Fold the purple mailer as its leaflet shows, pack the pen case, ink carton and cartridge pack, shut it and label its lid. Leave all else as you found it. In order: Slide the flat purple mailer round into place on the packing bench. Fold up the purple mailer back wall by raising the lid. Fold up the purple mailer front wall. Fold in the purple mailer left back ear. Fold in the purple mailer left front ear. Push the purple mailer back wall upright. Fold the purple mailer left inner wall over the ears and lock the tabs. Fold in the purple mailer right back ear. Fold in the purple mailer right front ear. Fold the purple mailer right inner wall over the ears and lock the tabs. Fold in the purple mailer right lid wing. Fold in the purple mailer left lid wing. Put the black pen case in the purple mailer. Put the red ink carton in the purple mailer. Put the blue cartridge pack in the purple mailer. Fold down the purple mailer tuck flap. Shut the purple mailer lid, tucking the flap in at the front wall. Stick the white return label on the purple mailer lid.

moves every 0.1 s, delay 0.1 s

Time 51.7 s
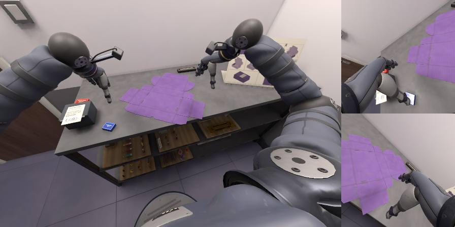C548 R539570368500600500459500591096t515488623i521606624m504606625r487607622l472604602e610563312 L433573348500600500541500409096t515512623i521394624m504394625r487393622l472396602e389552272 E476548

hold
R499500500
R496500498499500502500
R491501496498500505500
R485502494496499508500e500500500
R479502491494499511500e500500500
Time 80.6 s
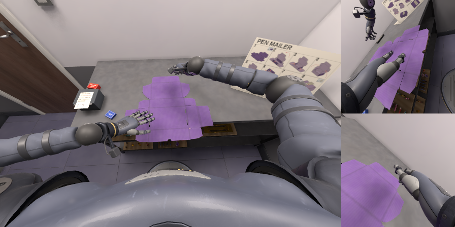C560 R511624382490599509475489596000t564596579i523580605m505585611r487579606l468569592e591570312 L459634301511599504432511428048t568413586i534355594m506344599r477352594l451378585e364568253 E497560

R485498529502497507500e483500508 L513527466502509495500
R484498531502497508500e481499509 L515529463502510495500
R485497531502497508500 L515531464502510495500
R486499531502497509500 L514534467502508496500
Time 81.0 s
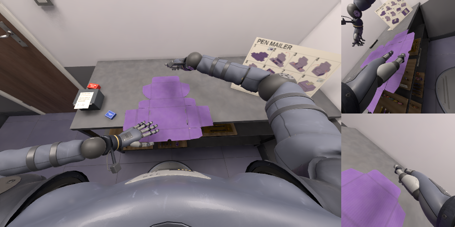C560 R506623393481598510473485595000t565596579i523580605m505584611r487579606l468568591e585570315 L464644288517598505424516437048t568413586i534355594m506344599r477352593l451378585e365573249 E497560

R487504529502497508500 L511533474501505498500
R490512526502498505500 L506528485500502499500
R494520523 L502523494
R497526520 L501520499
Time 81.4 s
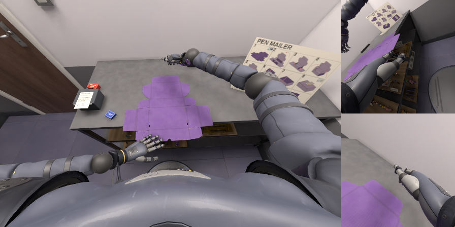C560 R500624406470595511470480593000t565596579i523580605m505584611r487579606l468568591e574572318 L469658277522598505420521444049t568413586i534355594m506344599r477352593l451378585e368582245 E497560

R499522515 L500515501m500498498
R500512507 Lm500499498l499498497
L500501500m500500499l499497496
Ll499497496
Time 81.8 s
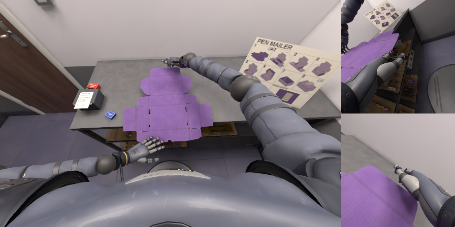C560 R499633412470595511470480593000t565596579i523580605m505584611r487579606l468568591e565576319 L469664277522597505420521444049t568413586i534355594m506343597r477352593l451377584e369585244 E497560

Ll499499498
Lr499501501l500501501
R500499500500500501500
R500499500 Lr499501502
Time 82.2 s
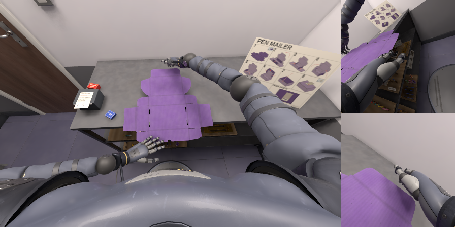C560 R499633412470595511470479593000t565596579i523580605m505584611r487579606l468568591e565576319 L469664277522597505420521444049t568413586i534355594m506343597r477351592l450376582e369585244 E497560

hold
R499500500
hold
Ll500498497
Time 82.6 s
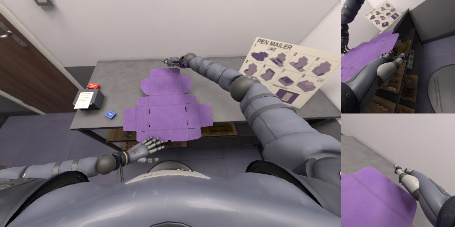C560 R499633412469595511471479593000t565596579i523580605m505584611r487579606l468568591e565576319 L469664277522597505420521444049t568413586i534355594m506343597r477352593l451378584e369585244 E497560

R500502500
R501514497 Ll500498496
R501524493
R501520487e508506496 Ll499498495
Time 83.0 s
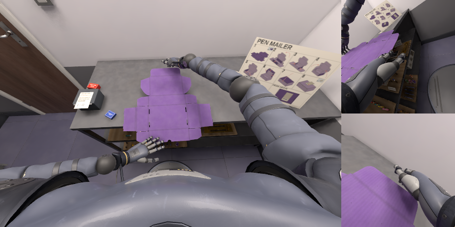C560 R499635411469594511471479593000t565596579i523580605m505584611r487579606l468568591e564577318 L469664277522597505420521444049t568413586i534355594m506343597r477352593l451377584e369585244 E497560

R501507483 Lr500501501l499498495
R502500487
R501500494 Ll500499498
Ll500499499
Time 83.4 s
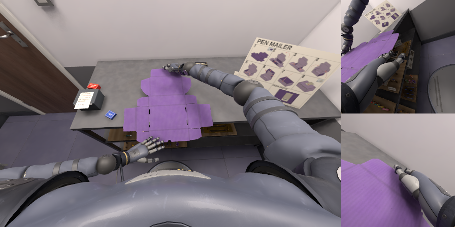C560 R499640406469594512471479593000t565596579i523580605m505584611r487579606l468568591e569579317 L469664277522597505420521444049t568413586i534355594m506343597r477352594l451377582e369586244 E497560

hold
hold
Lr499500500
hold
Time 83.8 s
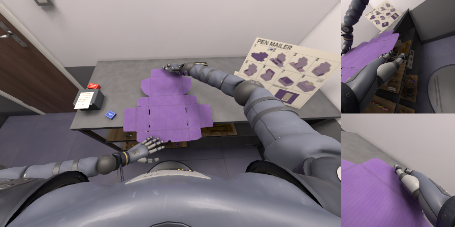C560 R499640405469595511471479593000t565596579i523580605m505584611r487579606l468568591e569579317 L469664277522597505420521444049t568413586i534355594m506343597r478352594l451376582e369586244 E497560

R500500500
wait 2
L500488502
L501477505500499500500
L506477512499493500500e499496509
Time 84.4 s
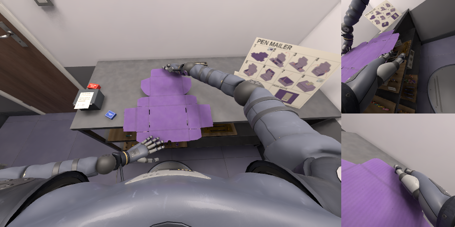C560 R499640405469595511471479593000t565596579i523580605m505584611r487579606l468568591e569579317 L469662277522597505420521444049t568413586i534355594m506343597r477352593l451376582e369584245 E497560

L511482518498488500500e505508509
R501500500 L514486521497485500500e509516508
L514488522497484500500
L514488523498483500500
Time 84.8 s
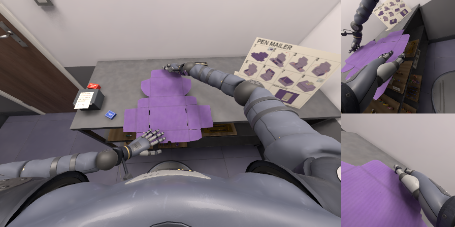C560 R499640405469595511471479593000t565596579i523580605m505584611r487579606l468568591e570579317 L473654284521598505430519431049t568413586i534355594m506343597r477352593l451376581e370586248 E497560

L515489523498483500500
L514491524498484500500
L511495525498486500500
L506506528499492500500
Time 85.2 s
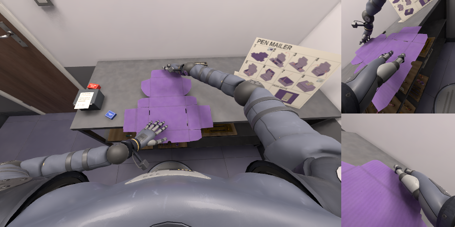C560 R499640405469595511471479593000t565596579i523580605m505584611r487579606l468568591e570579317 L479649295520598506449516415049t568413586i534355594m506343597r477352593l451376581e378597252 E497560

L502516527
L500519518
L500519506e503504501
L500517500e503504499
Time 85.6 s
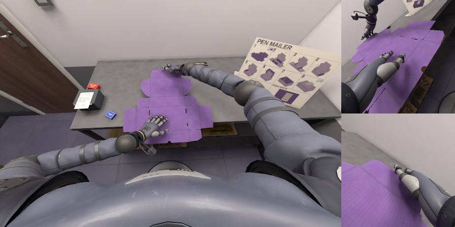C560 R499641405469595511471479593000t565596579i523580605m505584611r487579606l468568591e570579316 L480654305519598507455515412049t568413586i534355594m506343597r477352593l451376581e383601256 E497560

L500515499m500501502e502504498
L500510499r501502503
Lm500502504
Lm500503505r501504506
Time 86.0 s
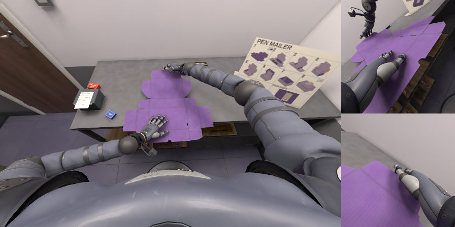C560 R499640406469595511471479593000t565596579i523580605m505584611r487579606l468568591e570579317 L481659306520598510455518412050t568413586i534355594m506341594r477349589l451375581e384603256 E497560

Ri500500501 L499505499497500501500r501505507
Lm499504506
Lr501506508l500501501
R500497499499500499500i501500500
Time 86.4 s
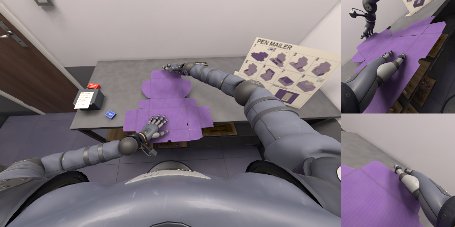C560 R499640406469595511471479593000t565596579i523581605m505584611r487579606l468568591e570579317 L481659306520597511456519412050t568413586i534355594m506341595r477350590l451375581e384603255 E497560

R500480493495501495500 Lm499504505r501506508l500501501
R499461487491501490500i501500499 Lm499504506r501506508
R500451482490501488500 Lm499505506r501507509
R500450478491500489500i500500499e508465508
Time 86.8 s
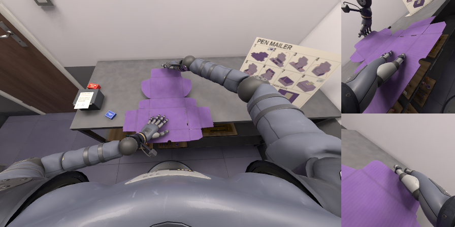C560 R500632402477597505471488595000t565596579i524581605m505584611r487579606l468568591e572574318 L481659306520597511456519412050t568413586i534355594m506342596r477350591l451376581e383603255 E497560

R501453474492500490500e509465506 Lm499505507r501507509l499501501
R502456469494500490500i499500500e510467504 Lr501508510
R502460463494499490500
R502463460494499490500
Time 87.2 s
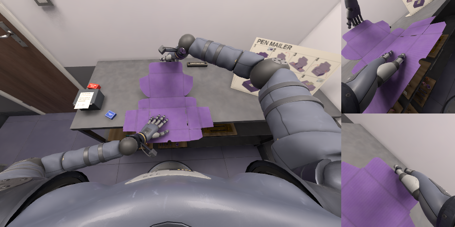C560 R500612390492599494471503596000t565596579i523581605m505584611r487579606l468569591e576560321 L481659306520597511456519412050t568413586i534355594m506342597r477351592l450376582e384603255 E497560

R502466458493499492500 Lr501508510
R502468456493499494500 Ll501500500
R502471454493499495500e508479498 Lm498505505r501508510e501499505
R502474453492500496500e506480498
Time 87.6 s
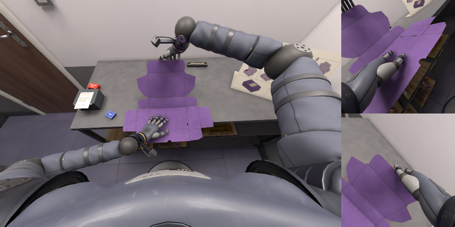C560 R502597372503599486470515594000t565596579i523581605m505584611r487579606l468569591e581550320 L481658306520597511456520413049t568413586i534355594m506343597r477351592l450377582e384603255 E497560

R503479452491500496500e507483497 Lm498504504r501508510
R503483450491500497500 Lm499502502r501508509
R503487449491500497500 Ll500499500
R503491448490500497500i500498500 Lm499502501
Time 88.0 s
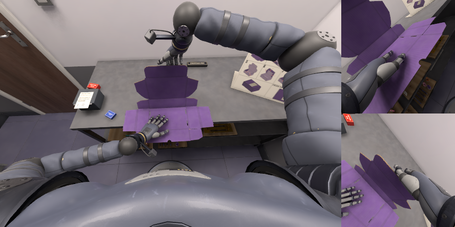C560 R503587350508596475472527592000t565596579i523581605m505584611r487579606l468569591e584543319 L481658306521597512456520413049t568413586i534355594m506344599r477352593l451377582e383603255 E497560

R503497448489499497500 Lm499501500
R502503448488499496500 Lm499500499
R502509449487500496500i501499500e499502501 Lm499499498
R502515451488500497500 L499507497m499499497r502508509
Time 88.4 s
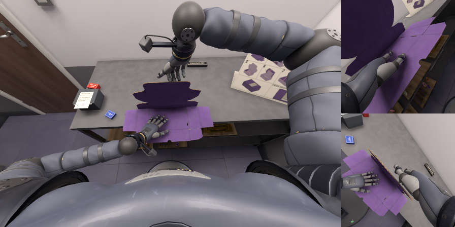C560 R504585327513591461473541587000t565596579i523580605m505584611r487579606l468569591e585542319 L481658306521597512456520413049t568413586i534355594m506343598r477352593l451376582e383603255 E497560

R502526458493500498500 Lm499498496
R502536467498500499500 Lm499498495r502508510
R502543478502500501500 Lm499497495
R501547489505500502500i499500500 Lm499497494r502509511
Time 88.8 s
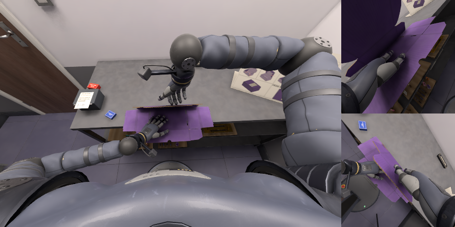C560 R505596308516586452475551582000t565596579i524580605m505584611r487579606l468569591e585547319 L481659306520597511456519412050t568413586i534355594m506342596r477351592l451376582e384603255 E497560

R500548506506500502500i499501500m500501500 Lm499497494r501510512
R499546520506500502500e504522496 Lm499497494
R499540525505500502500e504517496 Lm500500498l499500500
R499533524505500502500e503515496 Lm501502502r501511513
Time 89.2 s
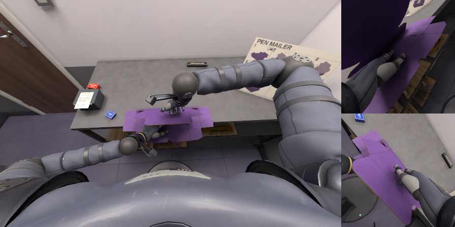C560 R505616309513590459473543586000t565596579i523580605m505584611r487579606l468569591e586558318 L481659306520597511456519412050t568413586i534355594m505341594r477351591l451376582e384603255 E497560

R499526522505500501500m501501501e501511498 Lm501500500
R499522521505500501500 Lm501500500r501511513
R499520520504500502500
R499519519504500502500 Lr501512513
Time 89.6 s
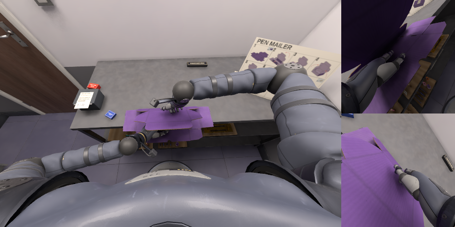C560 R505628319512593465472537589000t565596579i523581605m505584611r487579606l468569591e587563317 L481658306520597511456519412050t568413586i534355594m505342596r477351592l450376582e384603255 E497560

R500519517503500501500 Lm500501500
R500520513503500501500m499501501 Lr501512513
R500519507m499501502
R500517500 Lm501500499r501511513
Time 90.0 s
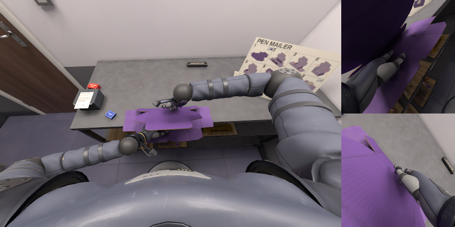C560 R504636327510595470471531591000t565596579i523581605m505583610r487579606l468569591e587567316 L481658306520597511456519412049t568413586i534355594m505343597r477352593l450376582e384603255 E497560

R501513498m500505504
Lm501500498
R502509497m500508506 Lm501499498
Rm499510506 Lm501499497
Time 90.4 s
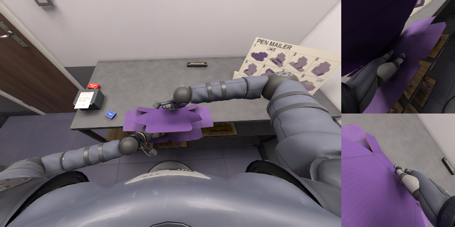C560 R504638328509596473471529591000t565596579i523580604m505578607r487579606l468569591e587569316 L481658307520597511456519412049t568413586i534355594m506343597r477352593l450376582e384603256 E497560

Ri501501502m499511507 Lm501498496r501512513
Rm499512507 Lm501498495
Rm500514507 Lm500497494
Rm499515508 Lm500497494
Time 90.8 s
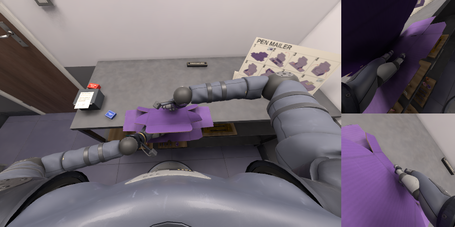C560 R504638328508596473471528591000t565596579i523580604m505578607r487579606l468569591e587569315 L481658306520597511456519412050t568413586i534355594m506342596r477352593l450376582e384603256 E497560

Ri500502502m499516508 Lm500497493r502512514
Rm500511506 Lm500500499
Rm501507505 Lm500501502r502513514
Ri500502501m501503504
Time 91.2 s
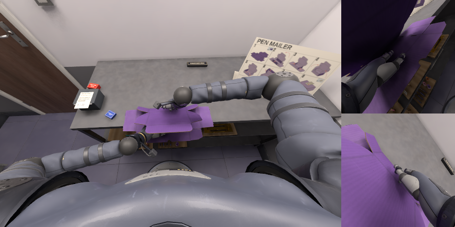C560 R504638328508596473471528592000t565596579i523580605m504592612r487579606l468569591e587569315 L481658306520597511456519412050t568413586i534355594m506341595r477351592l450376582e384603256 E497560

Rm501500503 Lm500501501
Ri500502501m501498503 Lm499501501r501513514
Rm501497503
Rm501495503 Lm499501502
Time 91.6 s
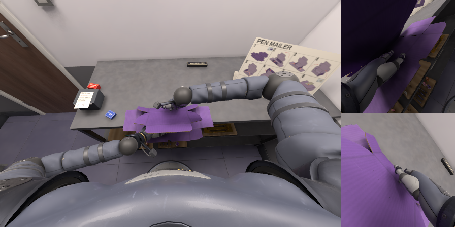C560 R504638328508596474471528592000t565596579i523580605m504593613r487579606l468569591e587569315 L481658306520597511456519412050t568413586i534355594m506342596r477352593l450376582e384603256 E497560

Rm501494502
Ri500502501m501492502 Lm500502502
Ri500500499m501493501 Lm500502502
R501504495i500499499m501493501
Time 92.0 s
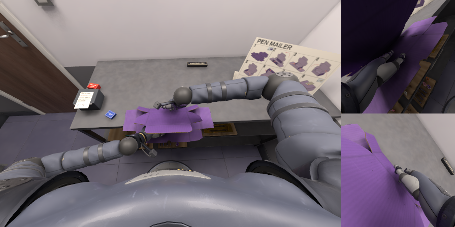C560 R504639328509596473471528592000t565596579i523582606m505589613r487579606l468569591e587569315 L481658306520597512456520413049t568413586i534355594m506342597r478352593l450376582e384603255 E497560

R501494494498500500500m501494501
R500480492499500500500m501495500
R500466484496500499500e501481504 Lm499501502r499512513
R501457477492500497500m500497499e499475506
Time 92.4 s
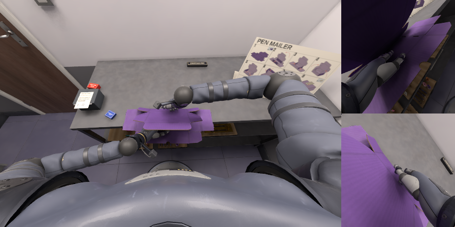C560 R504635326509596473471529591000t565596579i523581605m506584613r487579606l468569591e588568315 L481658306520597512455520413049t568413586i534355594m506343597r479353594l450376582e383603255 E497560

R501454476491500497500m500498499e498473506
R501453479491500497500m499499499 Lm499501501r498511512
R501450486493500498500m499500499
R500448493m499501499 Lr498511512
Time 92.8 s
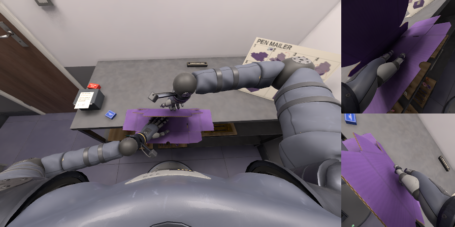C560 R505616316512592462473540588000t565596579i523581605m505581612r487579606l468569591e587557318 L481658306520597512455520413049t568413586i534355594m506343598r478353594l450376582e384603255 E497560

R499451501498499499500m500502499 Lm499501501
R499457510498499499500m500502500 Lr498511511
R499465523m500502500 Lr498511511
R498472533500500500500 Lr497510511
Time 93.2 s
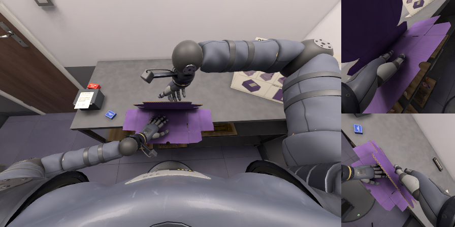C560 R505594315513590459473543586000t565596579i523581605m505583611r487579606l468569591e586546319 L481658306520597512455520413049t568413586i534355594m505343598r478353594l450376582e384603255 E497560

R498481537502500501500 Lm499500501
R498489539505500502500e498493500 Lr497510511
R498496539507500502500e499495500
R498499538508500502500 Lr497510510
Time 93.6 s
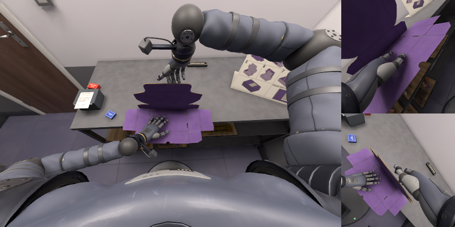C560 R504585330512592462472540587000t565596579i523581605m505584611r487579606l468569591e585541319 L481658306520597512455520413049t568413586i534355594m505343597r478352594l450376582e384603255 E497560

R498502535507500502500 Lm500501501
R499506531505500502500
R498507529505500502500 Lm501501502
R498507528505500502500
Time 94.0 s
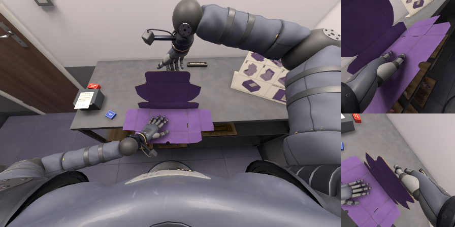C560 R503586345510595471471531591000t565596579i523581605m505584611r487579606l468569591e584542319 L481658306520597512455520413049t568413586i534355594m505343597r477352593l450376582e384603255 E497560

R498507527504500501500
R499509525504501501500
R499510524504501501500
R499508522504500501500
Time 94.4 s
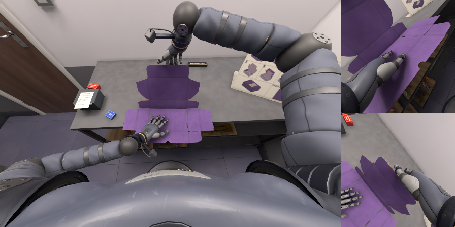C560 R503589357508597477471524593000t565596579i523581605m505584611r487579606l468569591e583545320 L481659306520597511455520413049t568413586i534355594m505342597r477352593l450376582e384603255 E497560

R499497518503500501500e497497501 Lm501502503
R499485512e498489500
R499474508
R499471505
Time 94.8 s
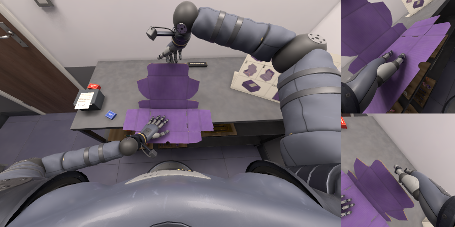C560 R502588365506598481471520594000t565596579i523581605m505584611r487579606l468569591e581544320 L481659306520597511455520413049t568413586i534355594m505342597r477352593l450376582e384603255 E497560

R500480503
R500494501 Lm501502502
Lr498510512
Lm502501501
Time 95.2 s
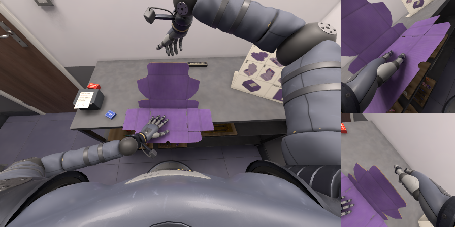C560 R502579366506598481471520594000t565596579i523581605m505584611r487579606l468569591e580539320 L481658306520597511455520413049t568413586i534355594m505343597r477352593l450376582e384603255 E497560

Lm502500499
Lr498509510
R500502502 Lm501499498
hold
Lm501499497r498508509
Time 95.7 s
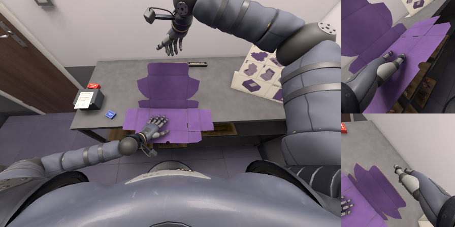C560 R502579366506598481471520594000t565596579i523581605m505584611r487579606l468569591e580539320 L481658306520597512455520413049t568413586i534355594m506344599r477353595l450376582e383603255 E497560

L498508498m501498496r498508508
Lm500498495r498507508
Lm500497494r498507507
R502513504501501501500 Lm500496493r498507507
R505534507503504501500 Lm500496492r498507506
R508541503502505501500 Lm500500499r498506506
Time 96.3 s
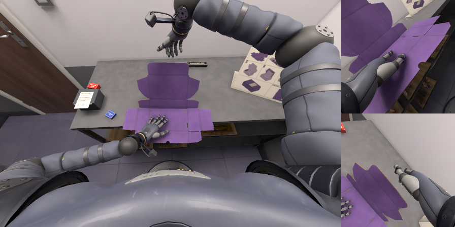C560 R503583367505598482472519594000t565596579i523581605m505584611r487579606l468569591e580541321 L481658306520597512455520413050t568413586i534355594m506342596r477353594l450376582e384603255 E497560

R507529492500504500500 Lm499501501r498506505
R504508478498503499500e508499497 Lm499501501r498505504
R500489464495501499500 Lm499498497r498504503
R499481454492500498500 Lr498503502
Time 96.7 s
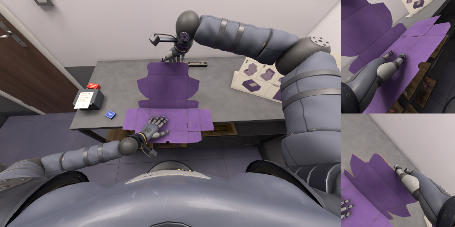C560 R505592360505598481478520595000t565596579i523581605m505584611r487579606l468569591e584546319 L481658306520597512455520413049t568413586i534355594m506343598r477353594l450376582e383603255 E497560

R499484450491500498500 Lm500498496r498502501
R499489449491500498500 Lr498502501
R499493448490500497500e498492500 Lr498502500
R498498448488500497500e497495501 Lm499499498r498502500
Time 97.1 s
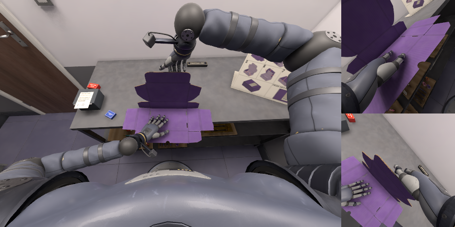C560 R504586338507595469479532592000t565596579i523581605m505584611r487579606l468569591e586543318 L481658306520597511455519413050t568413586i534355594m506342596r477351592l450376582e383603255 E497560

R498503448488500497500e495500502 Lr498502500
R498508449488499497500e494505503 Lt500499500r498503503
R499513449487499497500e492508503 Ll501500500
R499523456491500498500e494513503 Lm499501500r499503504
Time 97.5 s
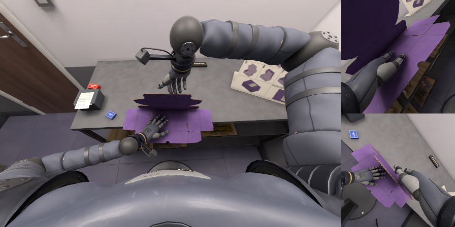C560 R504588315511588454480548586000t565596579i523581605m505584611r487579606l468569591e585543319 L481660306520597510455518413050t568412586i534355594m506341595r476350589l450376581e384603255 E497560

R499537468499500500500i499499500e497519502 Lm499501500r499504506l501501501e500501503
R500546482504500501500 Lm499500499r499504506
R501549494506500501500 Lt500501500m499500498r500505507
R500547508506500502500 Lm499499497r500505508l500500499
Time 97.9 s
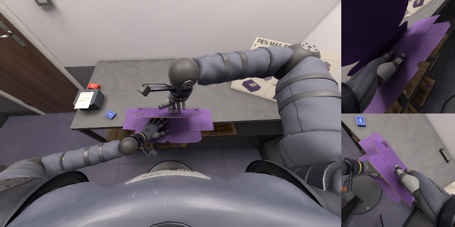C560 R504604303512587453480548585000t565596579i523580605m505584611r487579606l468569591e583550320 L481659306520597511455519413049t568412586i534355594m506341595r476351590l451377582e384603255 E497560

R500547520506500502500i501500500 Lm498499497r500506508
R501541525505500501500 Lm498498496r500505507l500499498
R501531524505500501500 Lm498498495r500506508
R501524522505500501500m500501501e504508497 Lm499498495l500499497
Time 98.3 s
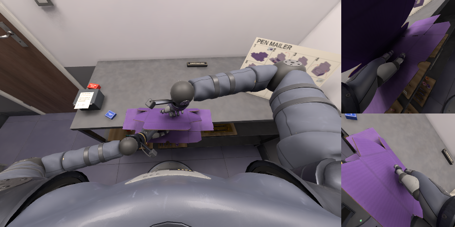C560 R504623310510591460479541589000t565596579i523580605m505583611r487579606l468569591e585561318 L481659306520597511455519413050t568413586i534355594m506341595r476351591l451377583e384603255 E497560

R501521520505500501500e503506498 Lm499498495r501506509l499499496
R501520519504500501500e502507498 Lm499498495l499498495
R501520519504500501500e502507498 Lm499497494l499498495
R501520517503501501500 Lm500500499r501507509l499498494
